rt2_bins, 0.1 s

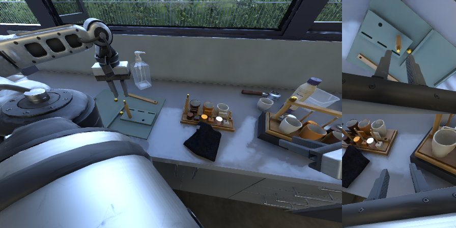R 502 -53 123, 40 71 -58, 87 -49 0, 41. L 207 489 165, 0 1 -100, -82 57 0, 30. Base. Head 48 45. Camera 95 60 439, 48 52 -71, 74 -67 0

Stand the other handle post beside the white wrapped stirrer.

0 128 128 128 128 128 128 160 128 128 125 128 128 128 186 128 128 128 128 128
